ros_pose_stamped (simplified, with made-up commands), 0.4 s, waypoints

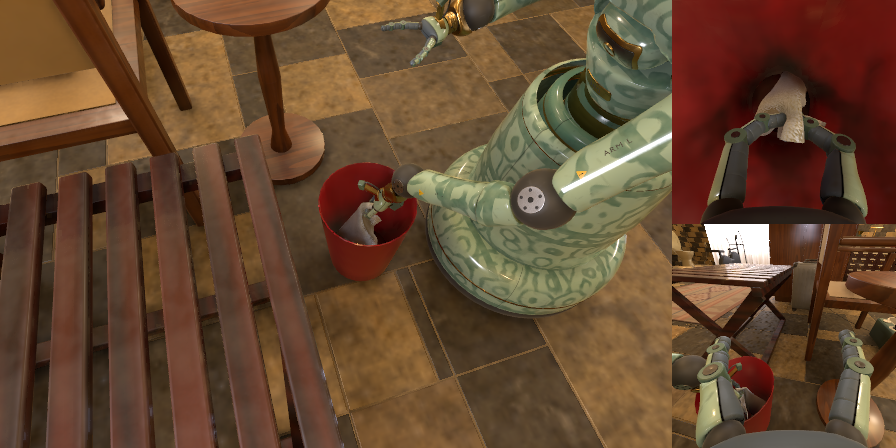R 328 -233 533, 98 20 -7, 21 -97 9, 83, tips 0 -50 96, 0 49 97. L 422 -77 233, 33 -27 -90, -62 -78 0, 1, tips 0 10 94, 0 -2 91. Camera 629 339 996, -15 -46 -88, -96 29 1
right_pose: {position: {x: 0.3282, y: -0.2327, z: 0.5332}, orientation: {x: -0.724, y: -0.106, z: -0.680, w: 0.040}}
right_gripper: {position: 0.0832}
right_thumb: {thumb_x: 0.0000, thumb_y: -0.0495, thumb_z: 0.0964}
right_index: {index_x: 0.0000, index_y: 0.0490, index_z: 0.0969}
left_pose: {position: {x: 0.4216, y: -0.0772, z: 0.2326}, orientation: {x: 0.922, y: -0.321, z: 0.205, w: 0.074}}
left_gripper: {position: 0.0009}
left_thumb: {thumb_x: 0.0000, thumb_y: 0.0100, thumb_z: 0.0941}
left_index: {index_x: 0.0000, index_y: -0.0017, index_z: 0.0910}

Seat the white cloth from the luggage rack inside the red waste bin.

right_pose: {position: {x: 0.3282, y: -0.2325, z: 0.5333}, orientation: {x: -0.724, y: -0.106, z: -0.680, w: 0.040}}
left_pose: {position: {x: 0.4237, y: -0.0773, z: 0.2059}, orientation: {x: 0.922, y: -0.321, z: 0.205, w: 0.073}}
left_gripper: {position: 0.0000}
left_thumb: {thumb_x: 0.0000, thumb_y: -0.0192, thumb_z: 0.0706}
left_index: {index_x: 0.0000, index_y: 0.0281, index_z: 0.0591}
